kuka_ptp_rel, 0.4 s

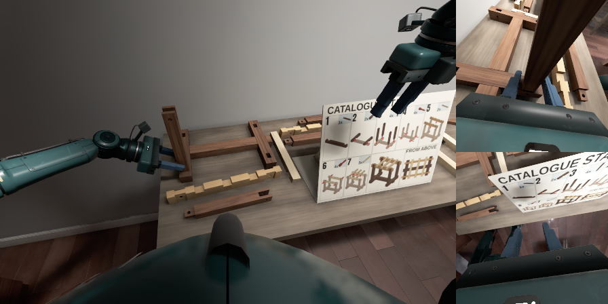R joints 127 62 -114 100 -72 96 22, 439 -337 1119, 0 1 -100, 22 -98 -1, 43. L joints 57 54 -81 85 135 -43 -84, 496 156 875, 16 -83 -53, -98 -19 1, 43. Torso joints 424. Base. Head 0 48. Camera 108 0 1350, 67 0 -74, 0 -100 0

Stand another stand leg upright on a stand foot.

R: PTP_REL {A1 -5.31, A2 -2.08, A3 0.65, A4 9.39, A5 1.82, A6 -11.82, A7 -2.74}
L: PTP_REL {A1 4.19, A2 7.69, A3 -1.40, A4 4.61, A5 1.21, A6 -3.08, A7 1.27}
SET_torso({t1 1.8})
